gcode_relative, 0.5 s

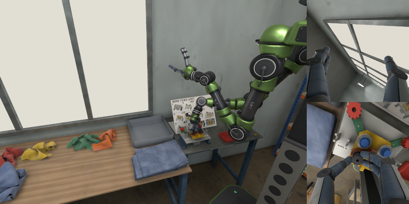R 455 207 135, 0 -1 -100, 18 -98 1, 18, tips 0 -21 144, 12 14 145, -12 15 146. L 560 326 689, 77 16 62, 60 13 -79, 126, tips 0 75 145, 12 -74 147, -12 -74 147. Base. Camera -218 1068 924, 72 -52 -45, -58 -81 -1

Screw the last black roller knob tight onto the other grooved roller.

T1 G91 G1 X0.0 Y0.6 Z0.2 A0.1 B0.1 C-22.7 S20.0
T1 M100 (thumb) 0.0 -15.4 4.6
T1 M100 (index) 0.0 12.4 4.0
T1 M100 (middle) 0.0 12.6 4.1
T2 G91 G1 X0.1 Y0.1 Z-0.1
